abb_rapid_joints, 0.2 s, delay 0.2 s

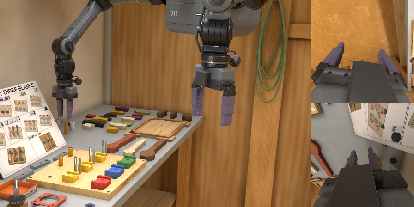R joints 54 85 -101 96 -44 -7 63, 279 -548 987, 0 0 -100, 57 -82 0, 32. L joints -35 111 16 133 -63 -1 142, 317 378 1194, 0 0 -100, 0 -100 0, 94. Torso joints 757. Base. Camera 1069 1159 1456, -58 -78 -22, -81 59 4
T_ROB_R: MoveAbsJ [54.4,85.0,-100.9,96.0,-43.7,-7.1,63.2], vmax, fine, tool0;
T_ROB_R: g_MoveTo 32.2;
T_ROB_L: MoveAbsJ [-34.9,110.9,16.0,132.8,-63.4,-0.9,141.8], vmax, fine, tool0;
T_ROB_L: g_MoveTo 94.0;
Set_torso [756.7];
Set_base [0.0,0.0,0.0];

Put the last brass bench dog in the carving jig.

T_ROB_R: MoveAbsJ [49.6,88.9,-102.3,85.5,-37.2,2.9,53.2], vmax, fine, tool0;
T_ROB_L: MoveAbsJ [-34.9,111.0,16.0,132.8,-63.4,-0.9,141.8], vmax, fine, tool0;
Set_base [0.0,-0.1,0.0];
